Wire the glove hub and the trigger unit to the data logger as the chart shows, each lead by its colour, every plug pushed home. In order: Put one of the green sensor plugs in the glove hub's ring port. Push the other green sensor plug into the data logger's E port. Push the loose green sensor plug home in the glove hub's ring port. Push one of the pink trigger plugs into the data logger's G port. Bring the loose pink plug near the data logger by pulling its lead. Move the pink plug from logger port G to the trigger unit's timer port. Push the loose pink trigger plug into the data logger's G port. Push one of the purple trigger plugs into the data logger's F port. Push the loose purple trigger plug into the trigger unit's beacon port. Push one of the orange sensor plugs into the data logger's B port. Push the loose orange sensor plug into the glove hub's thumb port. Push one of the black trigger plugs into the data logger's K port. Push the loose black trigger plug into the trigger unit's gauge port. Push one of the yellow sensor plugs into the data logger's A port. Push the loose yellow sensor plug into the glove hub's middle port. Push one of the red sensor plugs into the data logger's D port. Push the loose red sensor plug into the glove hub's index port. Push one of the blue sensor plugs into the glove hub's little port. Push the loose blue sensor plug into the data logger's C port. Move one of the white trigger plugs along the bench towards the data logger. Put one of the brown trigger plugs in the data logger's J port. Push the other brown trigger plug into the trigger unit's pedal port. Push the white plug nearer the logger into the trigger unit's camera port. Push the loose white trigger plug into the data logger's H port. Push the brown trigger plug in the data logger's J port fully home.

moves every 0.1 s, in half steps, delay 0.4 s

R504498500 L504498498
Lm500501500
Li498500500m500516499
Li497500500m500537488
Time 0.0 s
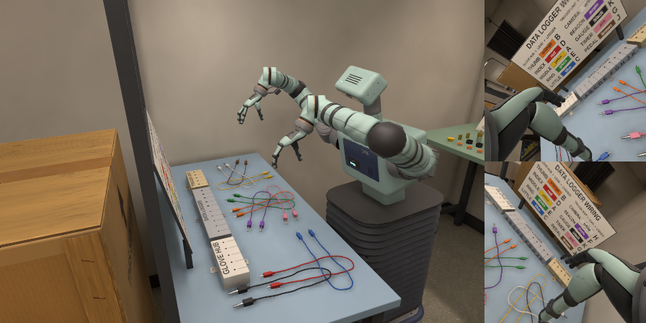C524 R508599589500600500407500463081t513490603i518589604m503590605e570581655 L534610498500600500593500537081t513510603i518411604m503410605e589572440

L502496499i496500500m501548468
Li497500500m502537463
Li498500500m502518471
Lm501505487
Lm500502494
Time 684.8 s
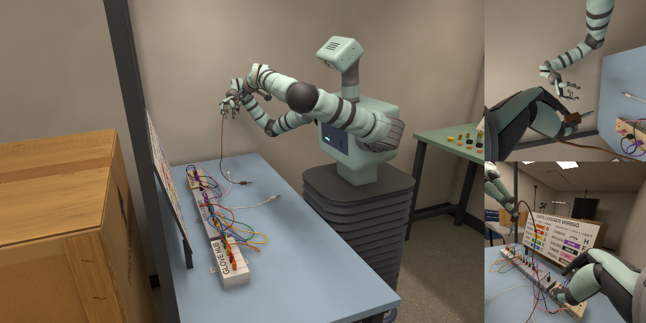C524 R483601616518577439416479449016t512520604i512560606m505536562e538630653 L491584573439578510497510401004t513473604i513450605m506462552e542553477

L471586462494484502500
L470576469496486502500t502480492i504521491
L468570474496490502500t503477491i505523489
L466566475494492500500
L466564475494492500500
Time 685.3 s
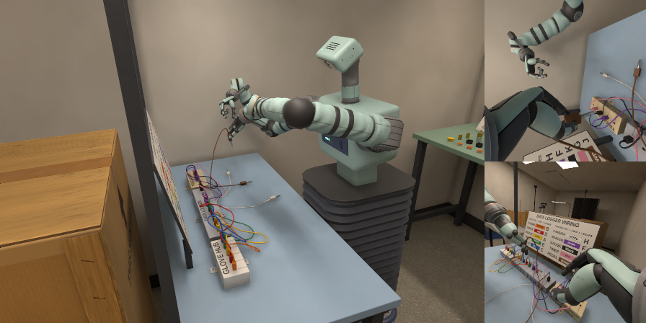C524 R483601616518577439416479449016t512520604i512560606m505536562e538630653 L482612561437578496515506401003t513472604i513451605m506462552e539564473

L467564477496490502500
L467564477496490502500
L467560479496492502500
L471550482
L474540485498496501500
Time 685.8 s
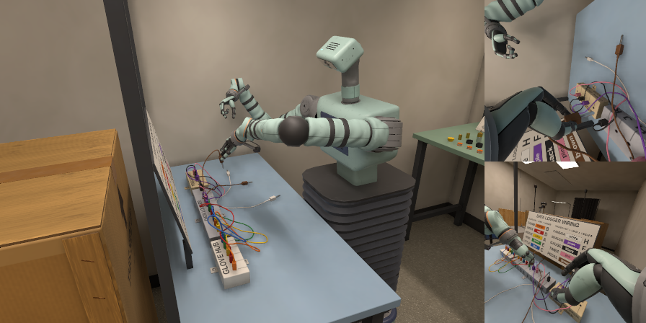C524 R483601616518577439416479449016t512520604i512560606m505536562e538630653 L472631554438577486524502403003t513472604i513451605m506462552e535578474

L476530488t502480492i504520491e497518519
L479524491t502479491i504522490
L482522492t502485495i503516494
L482520492t502490497i502511496
L487514495
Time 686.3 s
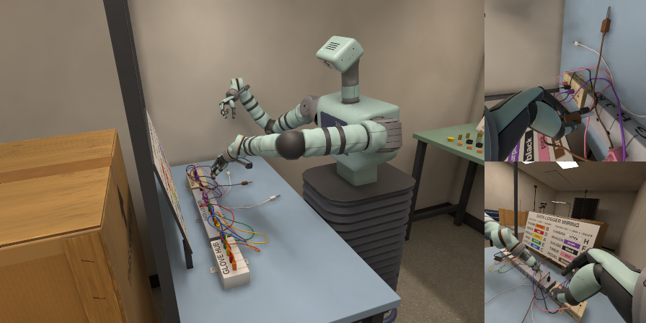C524 R483601616518577439416479449016t512520604i512560606m505536562e538630653 L463645550439577482528500404003t513472604i513451605m506462552e534587478

L494506496
L498500496
hold
hold
hold
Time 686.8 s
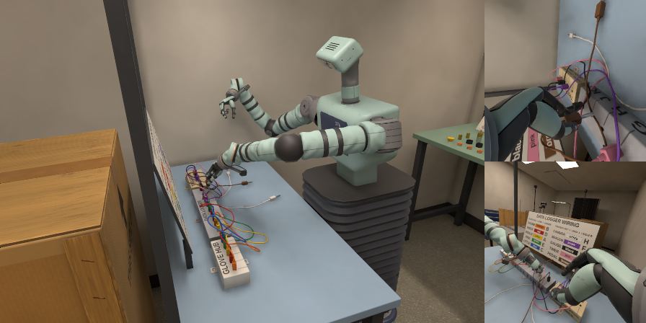C524 R483601616518577439416479449016t512520604i512560606m505536562e538630653 L458651549439577482528500404004t513473604i514450605m506462552e534591481

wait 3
L504494498
L504490498
L502486499502500504500
L500486500502500510500
L497492499502500514500
L497498499502500516500
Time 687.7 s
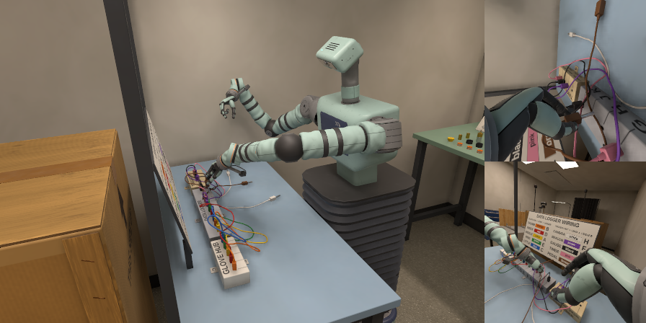C524 R483601616518577439416479449016t512520604i512560606m505536562e538630653 L458650548438577482528500404004t513473604i513450605m506462552e534590481

L497506499501500513500
L500510500501500508500
L502512499
L502512499501500502500
L502508499
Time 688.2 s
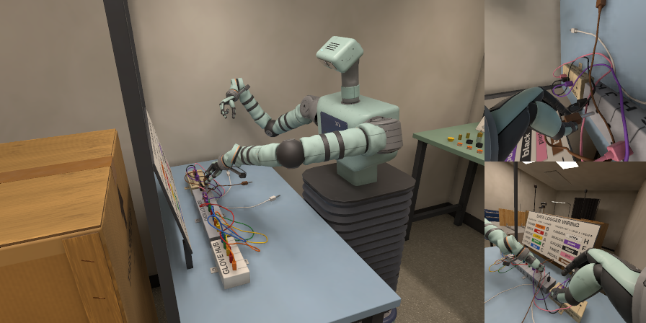C524 R483601616518577439416479449016t512520604i512560606m505536562e538630653 L456650549430569483528504404004t513473604i513450605m506462552e535596478

L504504498
hold
hold
hold
hold
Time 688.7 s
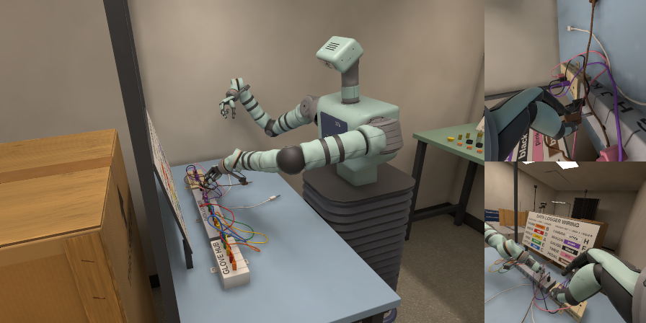C524 R483601616518577439416479449016t512520604i512560606m505536562e538630653 L456653549429568483528505404004t513473604i513450605m506462552e535600478

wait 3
L501498497
L497498499
L493498499
L489498500
L491498504
L493496505
L498496505
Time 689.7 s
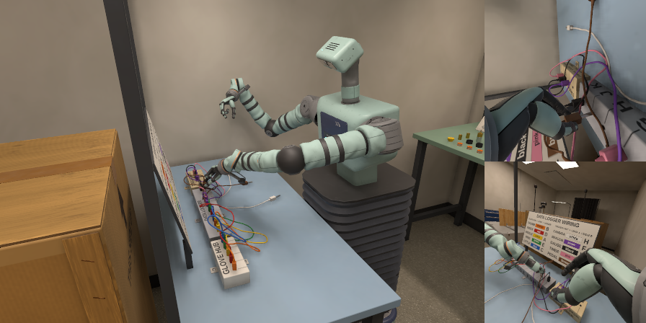C524 R483601616518577439416479449016t512520604i512560606m505536562e538630653 L454653549429568483528505404004t513473604i513450605m506462552e535600480

L502496504
L503496501
hold
hold
hold
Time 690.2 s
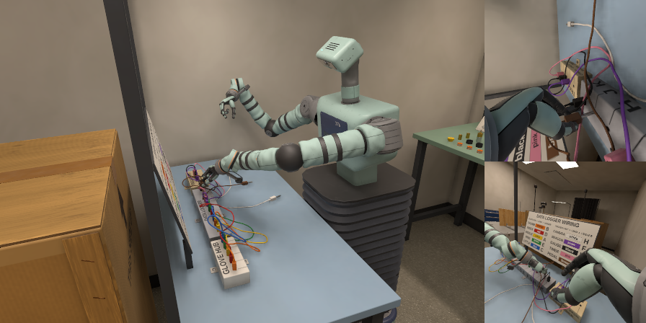C524 R483601616518577439416479449016t512520604i512560606m505536562e538630653 L452653550429568483528505404004t513473604i513450605m506462552e535600483

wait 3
L499496498
L495494498
L490492497
L483494496
L479496496
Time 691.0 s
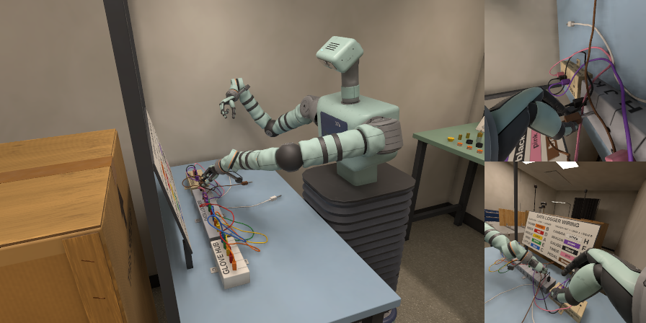C524 R483601616518577439416479449016t512520604i512560606m505536562e538630653 L452653550429568483528505404004t513473604i513450605m506462552e535599483

L478494494
L485494495
hold
L513498499
L525498498
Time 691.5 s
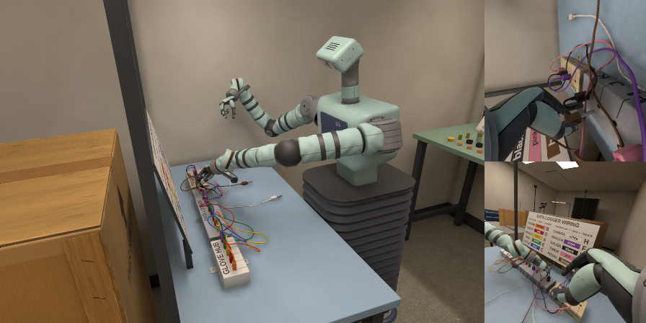C524 R483601616518577439416479449016t512520604i512560606m505536562e538630653 L446653550429568483528505404004t513473604i513450605m506462552e534597489

L532498498
L534496499t500488496i502513495
L528496499t500489497i502512496
L520498501
L511498500
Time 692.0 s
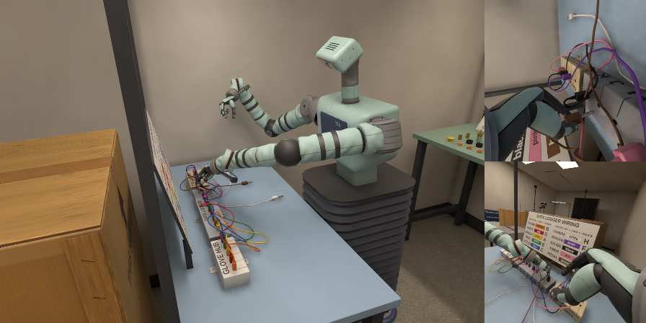C524 R483601616518577439416479449016t512520604i512560606m505536562e538630653 L449653550429568483528505404004t513473604i513450605m506462552e534598486

hold
hold
hold
hold
Lt502488496
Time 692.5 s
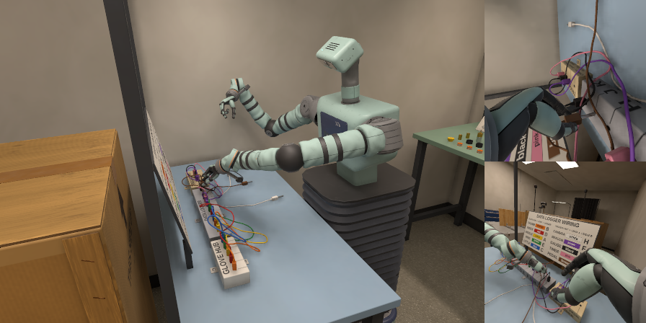C524 R483601616518577439416479449016t512520604i512560606m505536562e538630653 L453653550429568483528505404005t512473605i514451605m506462552e535599482

hold
hold
hold
L504498500
L505498502
L503500503t503489497
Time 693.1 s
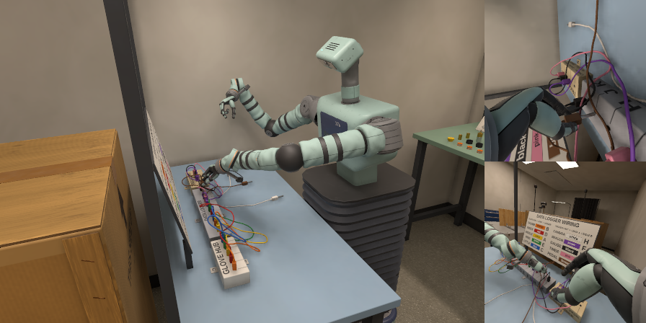C524 R483601616518577439416479449016t512520604i512560606m505536562e538630653 L453653550429568483528505404004t512473604i514451606m506462552e535599482

L502502504
L498502501
L497502499
L498504501
L502506499
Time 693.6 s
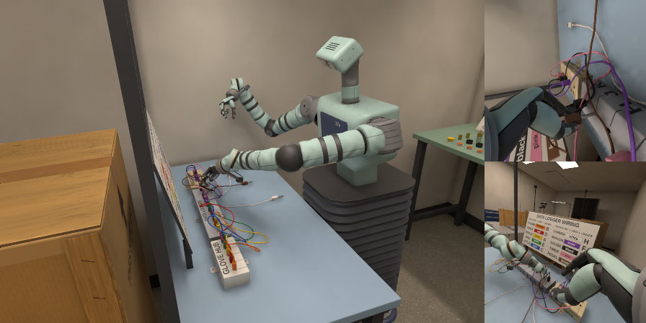C524 R483601616518577439416479449016t512520604i512560606m505536562e538630653 L453654551429568483528505404005t513473604i514451606m506462552e535600483

L506506500
Lt500488497
L504498498
hold
hold
